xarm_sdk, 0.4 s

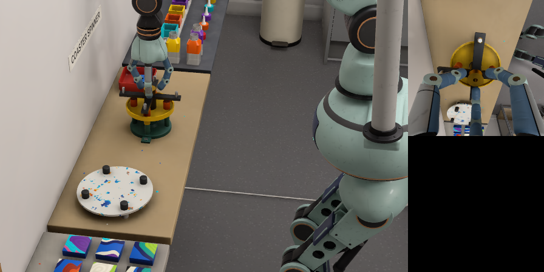R 502 119 926, 0 1 -100, -97 25 0, 41, tips 0 -29 146, 25 14 147, -24 14 146. Base. Camera -41 1542 1840, 22 -79 -57, -96 -28 2
arm.set_servo_cartesian([501.9, 118.8, 926.1, -179.9, 0.5, -104.5])
arm.set_gripper_position(244)
arm.move_thumb(0.0, -28.6, 146.3)
arm.move_index(24.8, 14.4, 146.6)
arm.move_middle(-24.3, 14.1, 146.2)
base.move(0.0, 0.0, 0.0)

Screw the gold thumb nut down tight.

arm.set_servo_cartesian([502.0, 118.6, 926.0, -179.9, 0.5, -88.5])
arm.set_gripper_position(247)
arm.move_thumb(0.0, -29.1, 146.3)
arm.move_index(25.4, 13.7, 146.7)
arm.move_middle(-24.4, 14.7, 146.3)
base.move(0.1, 0.0, 0.0)
